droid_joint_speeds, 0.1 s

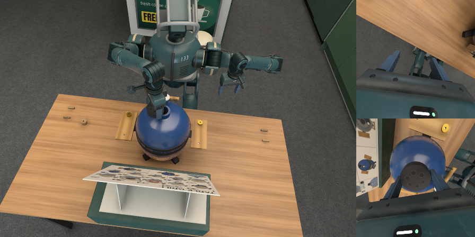R joints 128 3 -99 45 -58 111 -73, 504 -37 1130, 1 0 -100, -87 -49 -1, 71. L joints 134 80 -93 133 -56 113 -105, 254 304 1002, 1 0 -100, 26 -97 0, 78. Torso joints 258. Base. Camera 1043 63 1879, -56 0 -83, -9 99 5

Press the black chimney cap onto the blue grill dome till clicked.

[-0.01, -0.01, 0.00, -0.01, 0.00, 0.00, -0.01, 0.44, 0.00, 0.00, 0.00, 0.00, 0.00, 0.00, 0.00, 0.29, 0.000, 0.000, 0.000, 0.00]
